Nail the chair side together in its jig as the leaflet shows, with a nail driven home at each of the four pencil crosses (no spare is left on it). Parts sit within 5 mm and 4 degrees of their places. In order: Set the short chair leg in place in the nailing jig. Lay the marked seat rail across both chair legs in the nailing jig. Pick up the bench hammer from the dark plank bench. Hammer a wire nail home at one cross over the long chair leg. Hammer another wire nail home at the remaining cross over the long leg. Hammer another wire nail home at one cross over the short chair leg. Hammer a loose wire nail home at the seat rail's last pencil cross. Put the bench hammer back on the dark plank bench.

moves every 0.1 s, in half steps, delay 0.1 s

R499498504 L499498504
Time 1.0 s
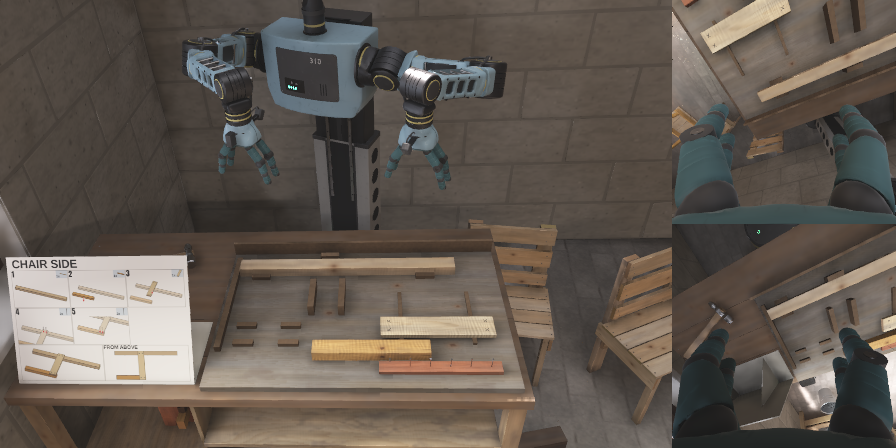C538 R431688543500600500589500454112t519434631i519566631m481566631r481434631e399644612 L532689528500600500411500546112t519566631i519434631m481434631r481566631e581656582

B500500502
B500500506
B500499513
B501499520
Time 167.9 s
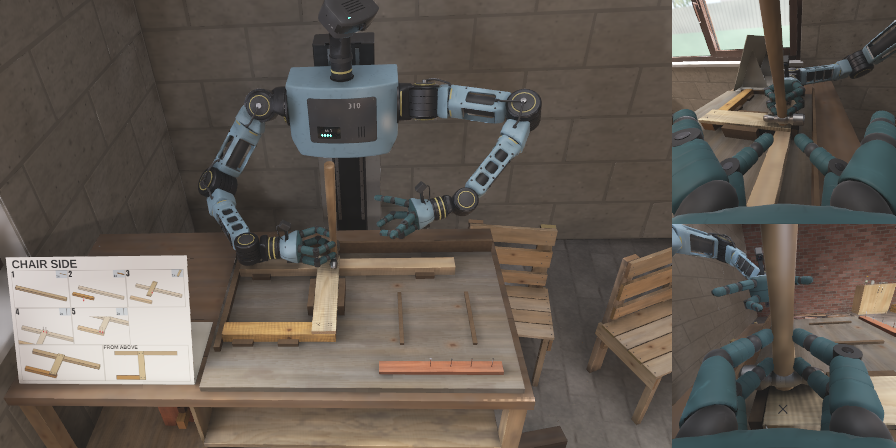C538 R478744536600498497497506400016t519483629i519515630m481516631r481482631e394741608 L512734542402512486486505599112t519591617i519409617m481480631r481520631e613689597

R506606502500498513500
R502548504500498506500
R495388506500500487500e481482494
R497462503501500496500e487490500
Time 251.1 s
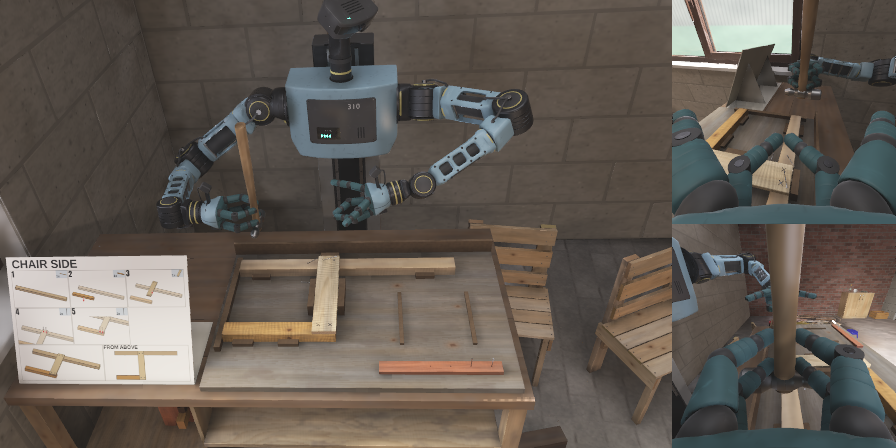C538 R430721544600500490490499400016t519485630i519517631m481517631r481483631e375728625 L484718538402515485485500599112t519591616i519409616m481492631r481508631e600680580

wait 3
Ri499463477m499461476r499537477
Ri499463477m499461476r499537477 L503500503
Ri499463477m499461476r499536477
Ri499463477m499461476r499536477
Ri499463477m499461476r499536477
Ri499463477m499461476r499537477
Ri499463477m499461476r499537477
Ri499463477m499461476r499536477 Lt500499501i500502501m500497501r500503501
Ri499463477m499461476r499536477 Lt500493505i500507505m500484504r500517504
Ri498463477m499461476r498536477 Lt500484511i500515511m500463505r500538505
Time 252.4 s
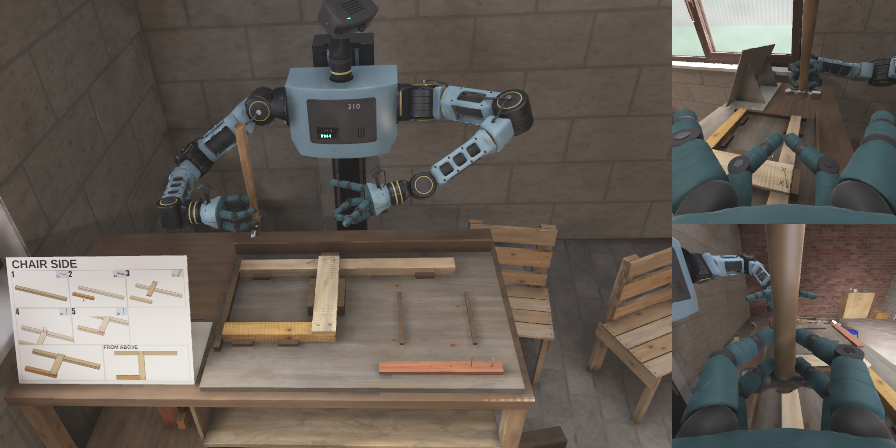C538 R430721544600500491491499400016t519485630i519517631m481517631r481483631e375729625 L484718538402515485485500599112t519590617i519410617m481490632r481509632e600680580

Ri498463477m498461475r498536477 Lt500480512i500521512m500452500r500548500
Ri498463477m498461475r498536477 Lt500482509i500519510m500456496r500544496
Rt500525487i498463477m498461476r498536477 Lt500489505
Ri498463477m498461476r498536477
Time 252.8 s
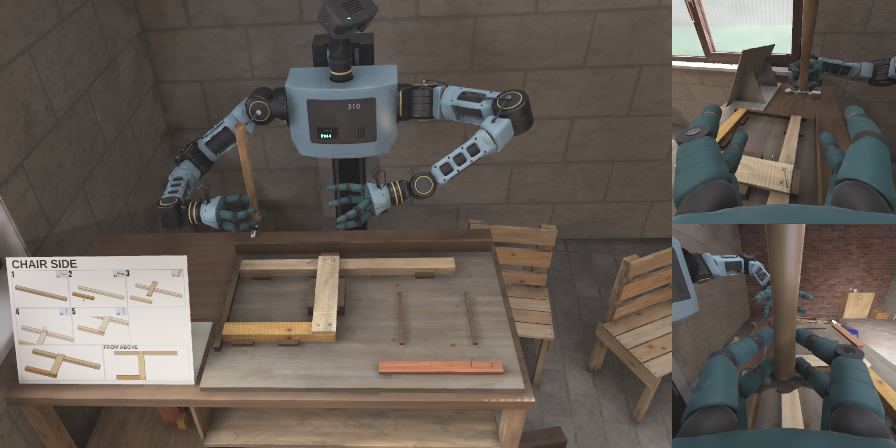C538 R430721544600500491491499400016t519485630i519517631m481517631r481483631e375728625 L484718538402515485485500599112t519568630i519431630m481440633r481560633e600680580

Ri498463477m498461476r498536477 Lm500494498
Ri498463477m498461475r498537477
Ri498463477m498461475r498537477 L502498501503500500500
Ri498463477m498461475r498536477 L499502492510496498500
Ri498463477m498461476r498536477 L495508475522486495500
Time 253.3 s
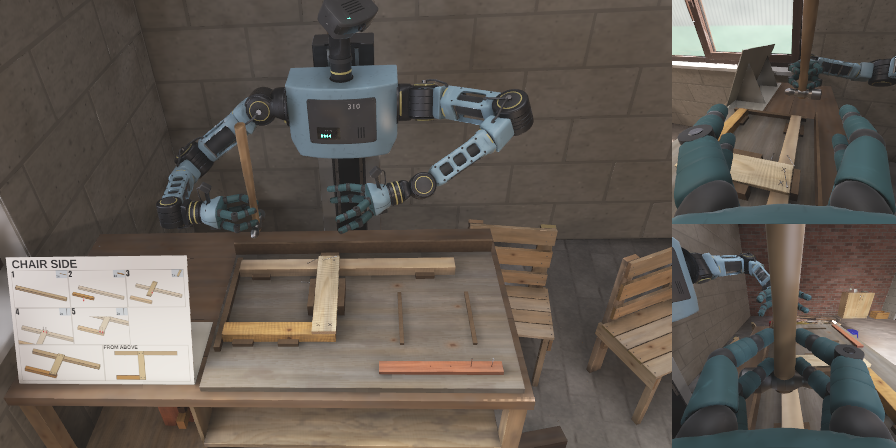C538 R430721544600500491491499400016t519485630i519517631m481517631r481483631e375728625 L484718538402515486485500599112t519566631i519434631m481435631r481565631e600680580

Ri498463477m498461476r498536477 L489514454539474491500
Ri498463477m498461475r498536477 L487522436559462487500e468488473
Ri498463477m498461475r498536477 L483526422577450487500e462486467
Ri498463477m498461475r498536477 L482530413591434489500e453488463
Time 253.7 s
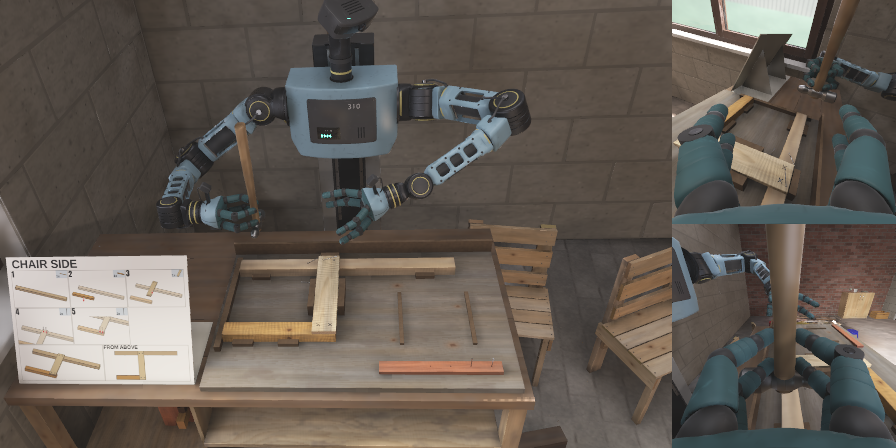C538 R430721544600500491491499400016t519485630i519517631m481517631r481483631e375728625 L482721531406524477472480594112t519566631i519434631m481434631r481566631e596678577

Ri498463477m498461475r498536477 L485532413602420492500e443488459
Ri498463477m498461475r498536477 L486534425612406496500e431486457
Ri498463477m498461475r498536477 L487534441616394499500e426488458
Ri498463477m498461475r498536477 L487532466616384502500e419488459
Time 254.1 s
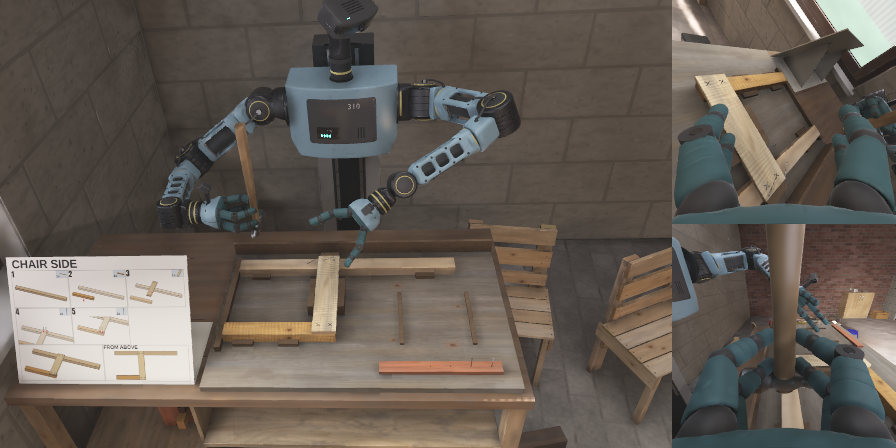C538 R430721544600500491491499400016t519485630i519517631m481517631r481483631e375728625 L479729514425552459434434535112t519566631i519434631m481434631r481566631e583674568

Ri498463477m498461475r498536477 L488528492614378503500
Rt501525487i498463477m498461475r498536477 L488522524607374502500
Ri498463477m498461475r498536477 L487516552599374495500e410492473
Ri498463477m498461475r498537477 L487506573589378489500e410494479
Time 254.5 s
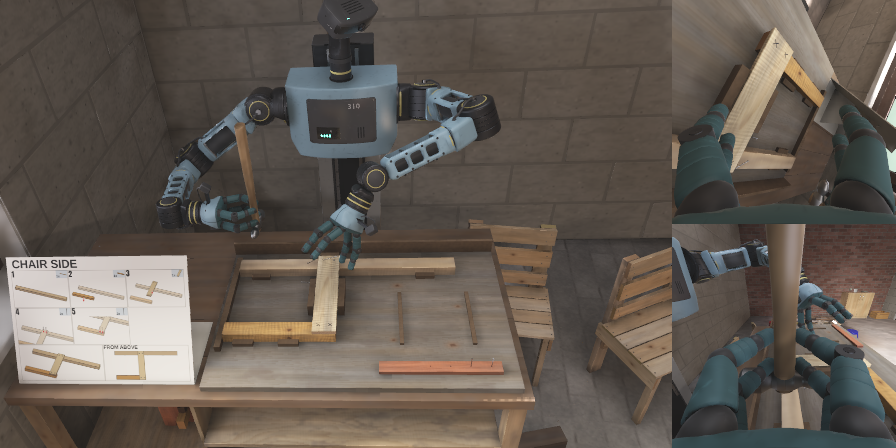C538 R430721544600500491491499400016t519485630i519517631m481517631r481483631e375728626 L478734511452578460441437449112t519566631i519434631m481434631r481566631e572673564

Rt500525487i498463477m498461475r498537477 L488498587577388484500e416498484
Ri498463477m498461475r498537477 L492490593565400479500e423498489
Ri498463477m498461475r498537477 L496486591554414477500e433500492
Ri498463477m498461475r498537477 L499482581542430475500e443502496
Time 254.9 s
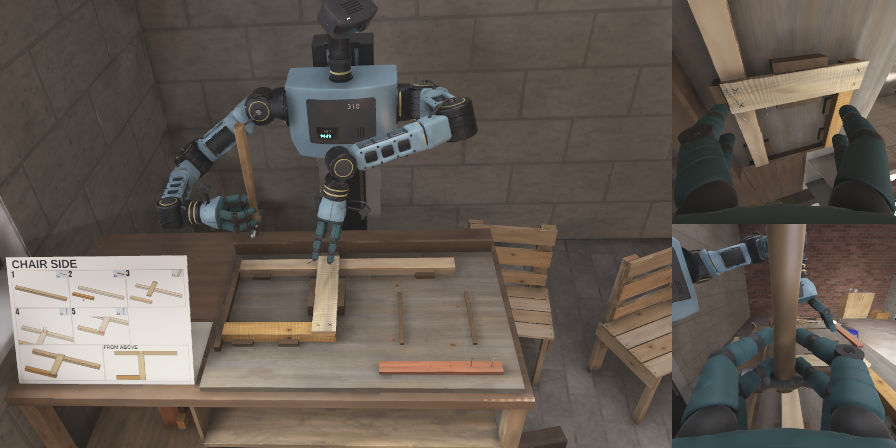C538 R430721544600500491491499400016t520485630i519517631m481517631r481483631e375728626 L476735525482596480494479402112t519566631i519434631m481434631r481566631e558672560

Ri498463477m498461475r498537477 L499482565531448479500e454502498
Ri498463477m498461475r498537477 L499486547521466484500e467504498
Ri498463477m498461475r498537477 L501492527
Ri498463477m498461475r498537477
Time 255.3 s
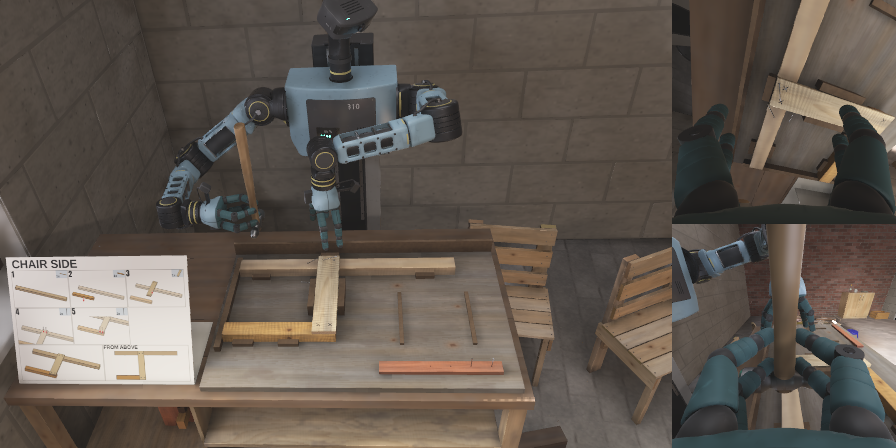C538 R430721544600500491491499400016t520485630i519517631m481517631r481483631e375728625 L475732538498600498528499404112t519566631i519434631m481434631r481566631e550672560

Ri498463477m498461475r498537477 L505498504
Ri498463477m498461475r498537477
Ri498463477m498461475r498537477
Ri498463477m498461475r498537477 Lt500499500i500502500m500501500r500499500
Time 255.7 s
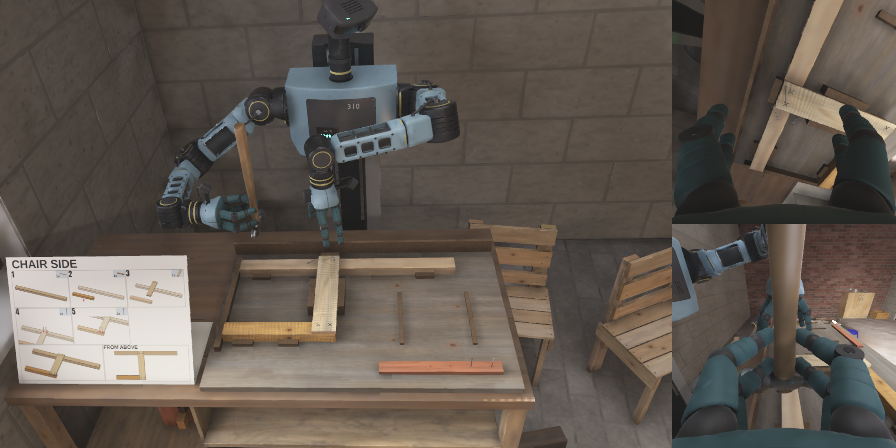C538 R430721544600500491491499400016t520485630i519517631m481517631r481483631e375728625 L476732539500600500530500405112t519566631i519434631m481434631r481566631e550672560

Ri498463477m498461475r498537477 L503500503t500488500i500513500m500512500r500488500
Ri498463477m498461475r498537477 L503504503
Ri498463477m498461475r498537477 L503510503t500489500i500512500m500511500r500489500
Ri498463477m498461475r498537477 L502518501t500490500i500512500m500510500r500490500
Ri498463477m498461475r498537477 L502524501t500489498i500512496m500511499r500489499
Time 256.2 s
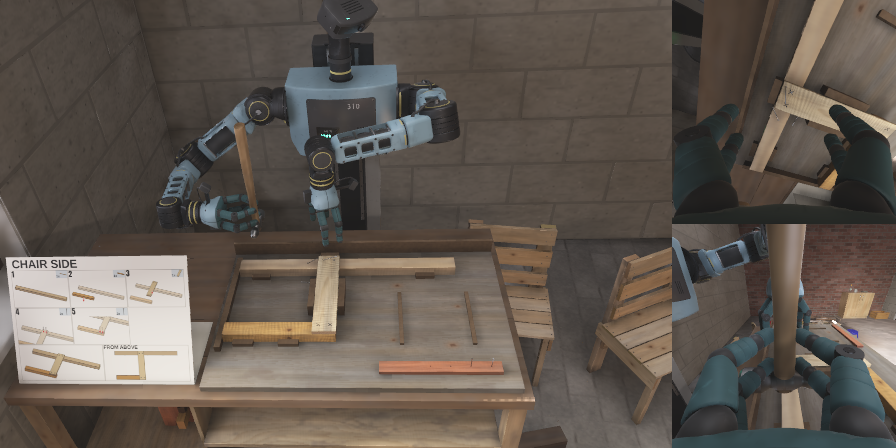C538 R430721544600500491491499400016t520485630i519517631m481517631r481483631e375728626 L476733539500600500530500405092t519554631i519446631m481445631r481555632e550672560

Ri498463477m498461475r498537477 L502526504t500489494i500512492m500511496r500489496
Ri498463477m498461475r498537477 L502528504t500488486i500515485m500511489r500489489
Ri498463477m498461475r498537477 L503528503t500485483i500515484m500517482r500483482
Ri498463477m498461475r498537477 L503530503t500487486i500513487m500514484r500486484
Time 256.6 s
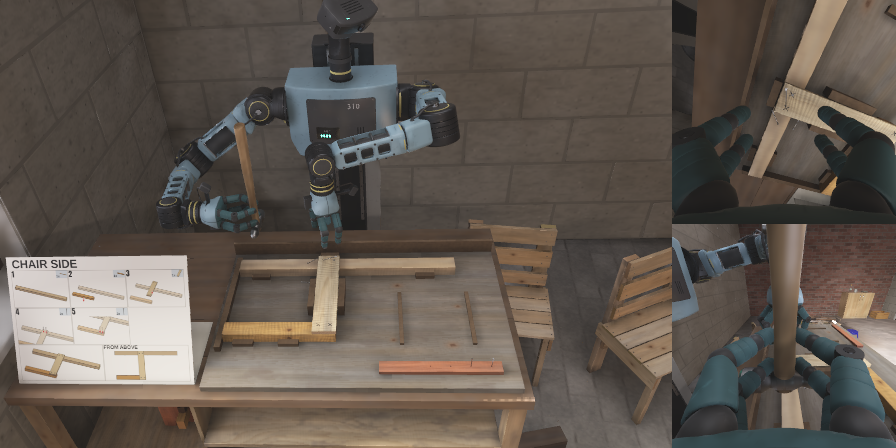C538 R430721544600500491491499400016t520485630i519517631m481517631r481483631e375728626 L476738539500600500530500405063t519540625i519461624m481458628r481542628e549674559

Ri498463477m498461475r498537477 L503530503t500490490i500509490m500511487r500489487
Ri498463477m498461475r498537477 L503528503t500491495i500508494m500508492r500492492
Ri498463477m498461475r498537477 L503528503t500491498i500508497m500508496r500492496
Ri498463477m498461475r498537477 L503528503t500491499i500509499m500510498r500490498
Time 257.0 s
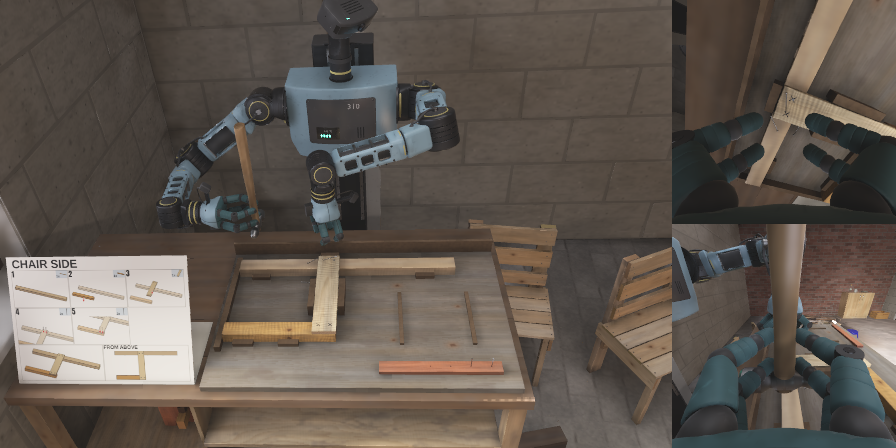C538 R430721544600500491491499400016t520485630i519517631m481517631r481483631e375728626 L476743539500600500530500405034t519525610i519475610m481473611r481527611e549676559

Ri498463477m498461475r498537477 L503530503i500506499m500509499
Ri498463477m498461475r498537477 L502528501i500504499m500506499r500494499
Ri498463477m498461475r498537477 L502526501t500498499i500502499m500502499r500498499
Ri498463477m498461475r498537477 L502522501t500499500i500502500m500501500r500499500
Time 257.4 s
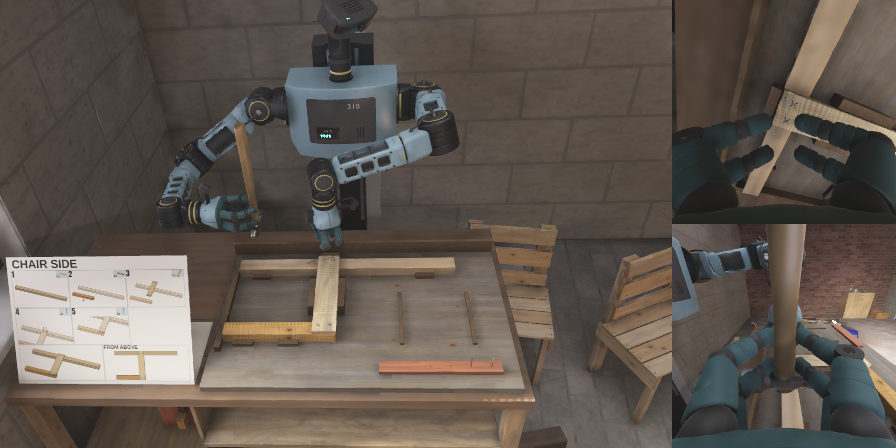C538 R430721544600500491491499400016t520485630i519517631m481517631r481483631e375728626 L476748539500600500530500405018t519516609i519482609m481483609r481518609e549679558

Ri498463477m498461475r498537477 L503516503i500501500r500499500
Ri498463477m498461475r498537477 L503508503500498500500t500501500
Ri498463477m498461475r498537477
Ri498463477m498461475r498537477
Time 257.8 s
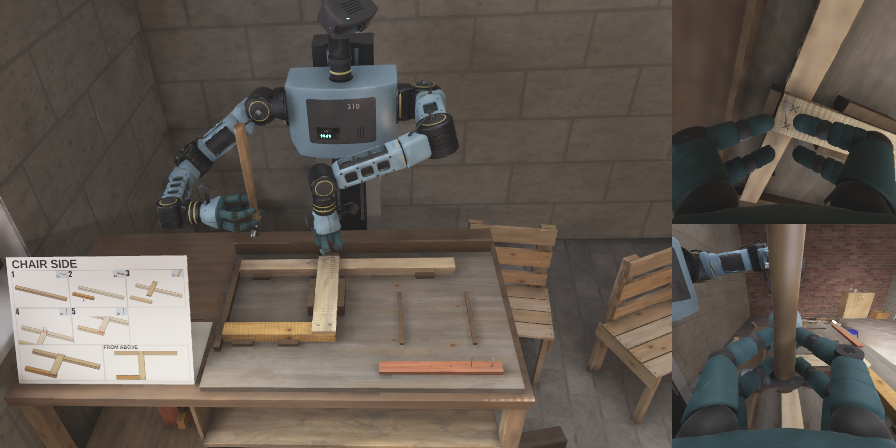C538 R430721544600500491491499400016t520485630i519517631m481517631r481483631e375728626 L476752539500600500530500405015t519516609i519484609m481484609r481516609e549681558

Ri498463476m498461475r498537477
Ri498463476m498461475r498537477
Ri498463477m498461475r498537477
Ri498463477m498461475r498537477 L503500503
Ri498463477m498461475r498537477 L506504502
Ri498463476m498461475r498537477 L512510505497500503500
Ri498463476m498461475r498537477 L517518504498502506500
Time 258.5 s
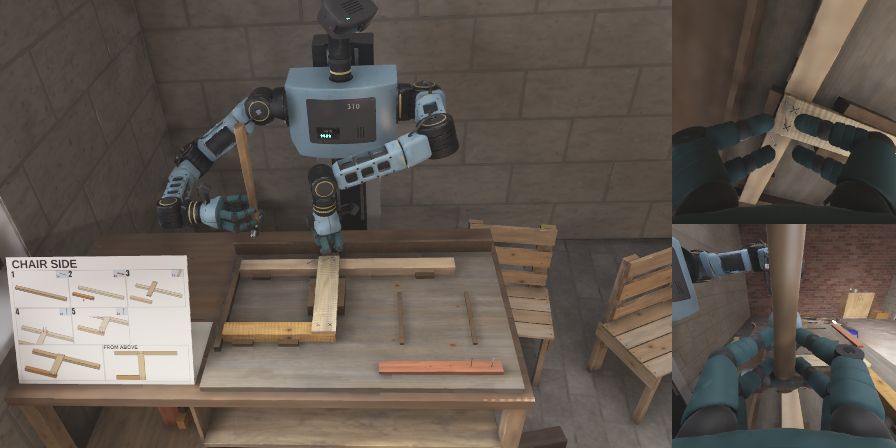C538 R430721544600500491491499400016t520485630i519517631m481517631r481483631e375728626 L476753539500600500531500405016t519516609i519484609m481484609r481516609e549681558

Ri498463476m498461475r498537477 L522524505496502507500
Ri498463477m498461475r498537477 L525528505498502509500
Ri498463477m498461475r498537477 L520528504
Ri498463476m498461475r498537477 L515526505499500504500
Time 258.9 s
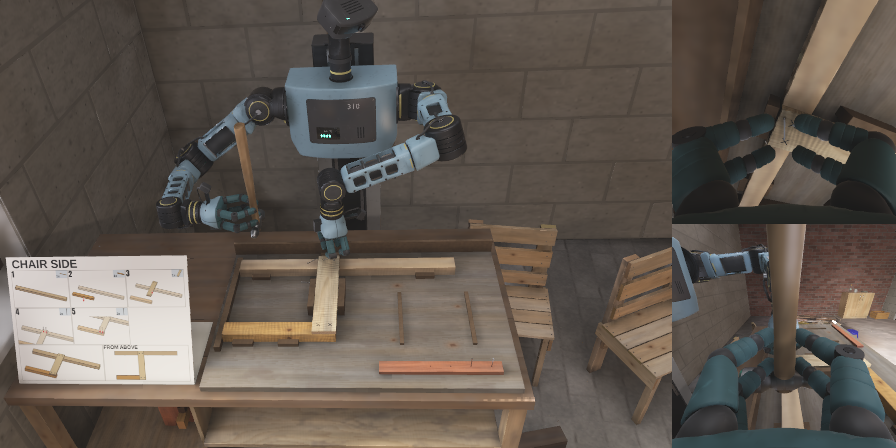C538 R430721544600500491491499400016t520485630i519517631m481517631r481483631e375728626 L479757539495600498530500405016t519516609i519484609m481484609r481516609e553682558

Ri498463476m498461475r498537477 L509520502
Ri498463476m498461475r498537477 L505516504
Ri498463477m498461475r498537477 L503512503
Ri498463477m498461475r498537477 L503508503
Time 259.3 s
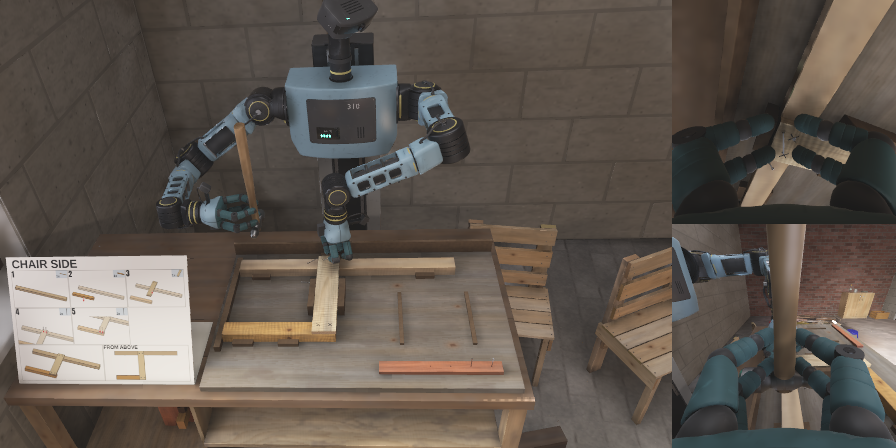C538 R430721544600500491491499400016t520485630i519517631m481517631r481483631e375728626 L480761540494600498530500405016t519516609i519484609m481484609r481516609e555684558

Ri498463476m498461475r498537477 L503506503499500502500
Ri498463476m498461475r498537477
Ri498463476m498461475r498537477
Ri498463476m498461475r498537477 L502502501
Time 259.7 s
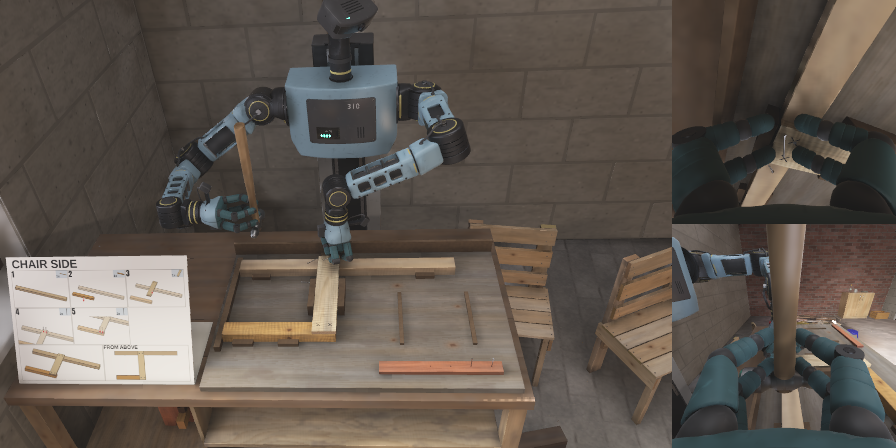C538 R430721544600500491491499400016t520485630i519517631m481517631r481483631e375728626 L480762540494600498530500405016t519516609i519484609m481484609r481516609e556685558

Ri498463476m498461475r498537477
Ri498463476m498461475r498537477
Ri498463476m498461475r498537477 Lr500501501
Ri498463476m498461475r498537477 Lt500499500i500501500m500500501r500500501
Ri498463476m498461475r498537477 Lt500495500i500505500m500504501r500496501
Ri498463476m498461475r498537477
Ri498463476m498461475r498537477 Lt500495500i500505500m500504500r500496500
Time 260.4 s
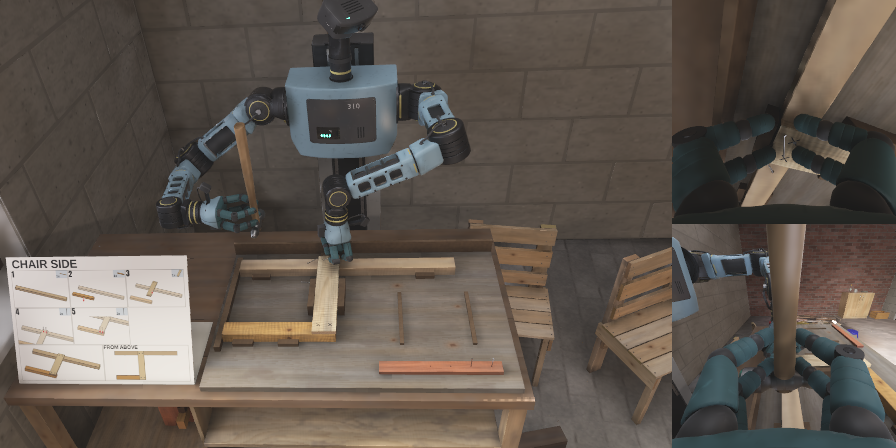C538 R430721544600500491491499400016t520485630i519517631m481517631r481483631e375728625 L480762540493600498530500405011t519514609i519486609m481486609r481514609e556685558

Ri498463476m498461475r498537477 Lt500495500i500505500m500504500r500495500
Ri498463476m498461475r498537477 Lt500495500i500505500m500504500
Ri498463476m498461475r498537477 Lt500495500i500505500m500504501r500496501
Ri498463476m498461475r498537477 Lt500495500i500505500m500504501r500496501
